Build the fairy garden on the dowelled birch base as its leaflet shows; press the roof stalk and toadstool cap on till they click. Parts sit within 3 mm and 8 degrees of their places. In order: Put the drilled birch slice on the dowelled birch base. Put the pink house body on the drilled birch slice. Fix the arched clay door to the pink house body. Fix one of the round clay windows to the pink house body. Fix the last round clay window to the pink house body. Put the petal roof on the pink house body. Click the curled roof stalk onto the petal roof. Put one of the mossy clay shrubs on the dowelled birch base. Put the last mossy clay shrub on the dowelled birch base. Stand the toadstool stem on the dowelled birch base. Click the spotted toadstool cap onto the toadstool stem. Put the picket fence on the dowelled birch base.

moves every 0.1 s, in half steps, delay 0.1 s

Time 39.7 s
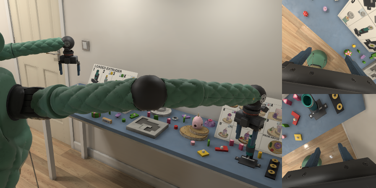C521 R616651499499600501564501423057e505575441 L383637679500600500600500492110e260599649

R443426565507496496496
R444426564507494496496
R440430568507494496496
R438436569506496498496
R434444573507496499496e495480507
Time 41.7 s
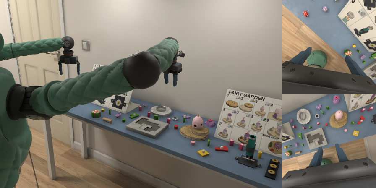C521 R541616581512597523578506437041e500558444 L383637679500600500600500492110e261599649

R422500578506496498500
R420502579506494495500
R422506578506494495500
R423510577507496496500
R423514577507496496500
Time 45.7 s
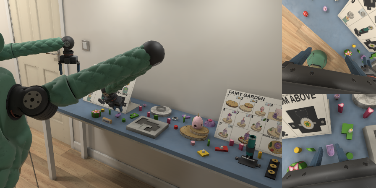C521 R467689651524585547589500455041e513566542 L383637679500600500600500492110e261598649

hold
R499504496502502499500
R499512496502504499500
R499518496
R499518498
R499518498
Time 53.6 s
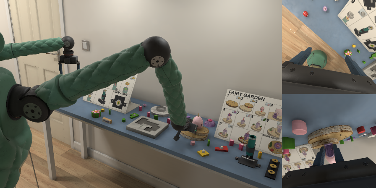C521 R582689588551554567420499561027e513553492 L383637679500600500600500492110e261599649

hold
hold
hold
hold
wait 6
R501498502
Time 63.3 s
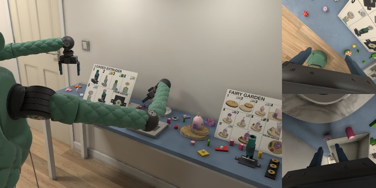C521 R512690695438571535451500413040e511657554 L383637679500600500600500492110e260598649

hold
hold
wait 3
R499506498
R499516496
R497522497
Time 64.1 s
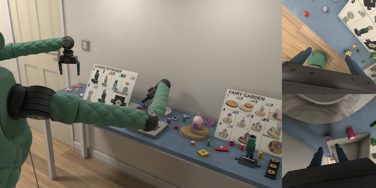C521 R512691696438571535451500413040e511657554 L383637679500600500600500492110e260598649

R497520497
R497518497
R499512498
R499504498
hold
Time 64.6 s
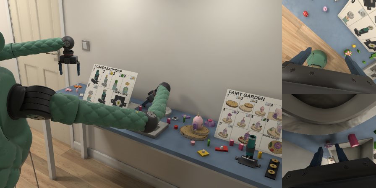C521 R512697695438571535451500413040e511659553 L383637679500600500600500492110e260598649

R497496497500500500497
hold
hold
R499496498502500499497
hold
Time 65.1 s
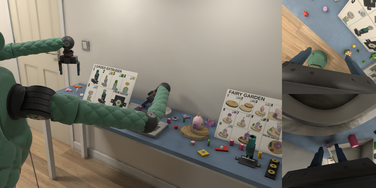C521 R512697695438571535451500413034e511659554 L383637679500600500600500492110e260598649

R497496497500500500497
hold
R499496498500500500497
R499494498
R497494497500500500497
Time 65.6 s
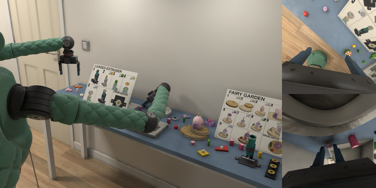C521 R512697695438571535451500413028e511659553 L383637679500600500600500492110e261598649

hold
R499496498500500500497
hold
hold
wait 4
R497484497
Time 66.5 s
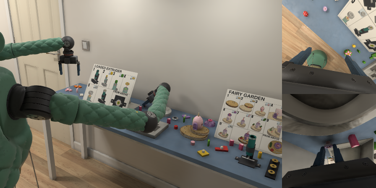C521 R512697695438571535451500413026e510659554 L383637679500600500600500492110e261598649

R498470494
R495452485496506501500
R495440473491512505500
R492434451484520509500
R489438435479526513500
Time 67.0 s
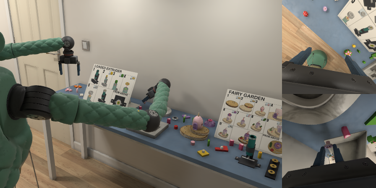C521 R511685690439571535444492418026e515654547 L383637679500600500600500492110e261598649

R487440427478528514500
R486442425476528515500
R485440428476528515500
R487440427476530515500
R487444424476528515500
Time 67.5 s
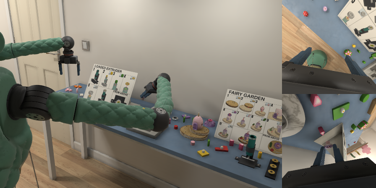C521 R508672673439571536428471437026e522644530 L383637679500600500600500492110e260598649

R490444421476528515500
R495446420478528514500
R502450419478528514500
R509456418476528515500
R516458418476528515500
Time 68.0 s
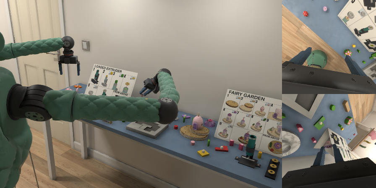C521 R507659653440571537420450466026e528622508 L383637679500600500600500492110e260598649

R523462417479528515500
R527466416479528515500
R530470416478528514500e485424449
R536474419476528515500e485440458
R540478421476528515500e483446462
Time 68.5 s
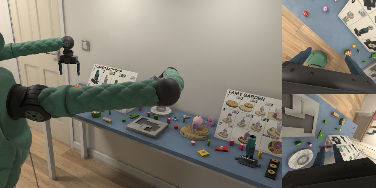C521 R515651631441571538423436500026e525592488 L383637679500600500600500492110e260599649

R544484422478528514500
R545486424478526514500
R550486423478528514500
R551490424478528514500
R551492427478528514500
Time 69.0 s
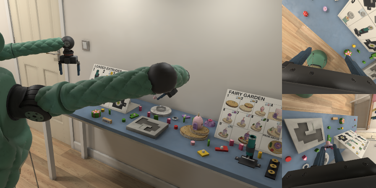C521 R528648611441571539437430533026e518574475 L383637679500600500600500492110e261599649

R555494429476528515500
R556496430476526515500
R557498432478528514500
R557498432479528515500
R560500432479528515500
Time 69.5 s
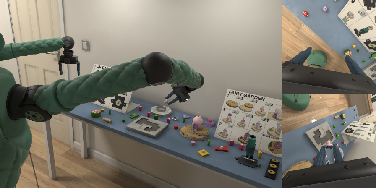C521 R544647593441571539460432562026e513564470 L383637679500600500600500492110e261599649

R561504436478528514500
R564506439476528515500
R567508442476528515500
R571514447479528515500
R571520454479528515500
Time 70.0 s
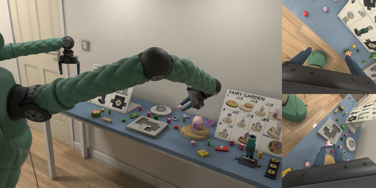C521 R562650577442571540488444582026e511560471 L383637679500600500600500492110e261599649

R572528464478528514500
R573534477478528514500
R569540494479526515500
R566546509479526515500
R562554526479528515500
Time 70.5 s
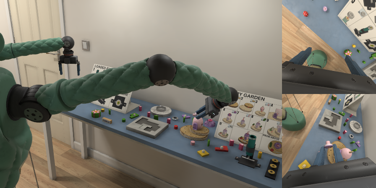C521 R582659571442570541517462591026e517567480 L383637679500600500600500492110e261599649

R554556538478530514500
R548556546478530514500
R545552546479528515500
R539550543481526514500
R533548538482524513500
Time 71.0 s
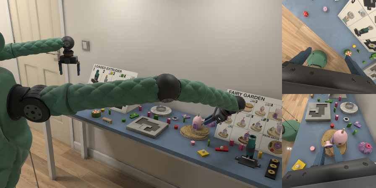C521 R597675582442570541545485588026e525590495 L383637679500600500600500492110e260599649

R525542532484522512500
R517538523486520512500
R503528516491514508500
R486520512
R481504503
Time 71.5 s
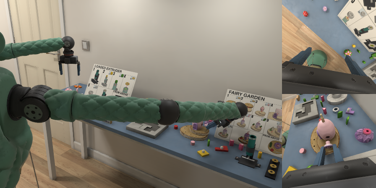C521 R604686590442570542560501580026e528620503 L383637679500600500600500492110e260599649

hold
R489494494
hold
R492496494
hold
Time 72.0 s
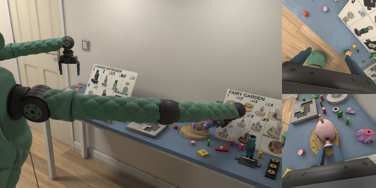C521 R602687591442570542559501580026e528620503 L383637679500600500600500492110e260599649

hold
hold
hold
hold
hold
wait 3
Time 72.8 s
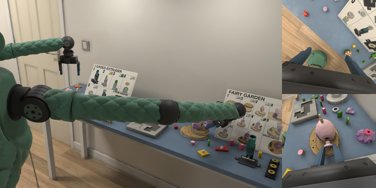C521 R603687591442570542559501580026e528620503 L383637679500600500600500492110e260599649

R489492491
hold
hold
hold
R486494496500502500500
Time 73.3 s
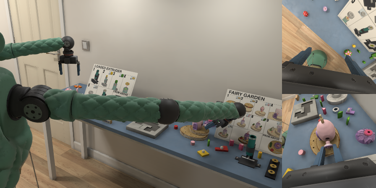C521 R602686591442570542559501580026e528619502 L383637679500600500600500492110e260599649

R480494499503504500500
R479492500503504500500
R482492500
R483494502
R483496502
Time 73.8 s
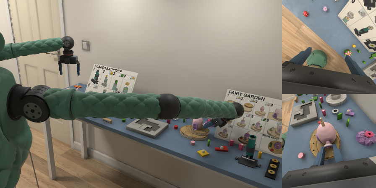C521 R600686593443569544561500579026e528613501 L383637679500600500600500492110e260599649

R482494500
R482492500
R483492502
R483494502
hold
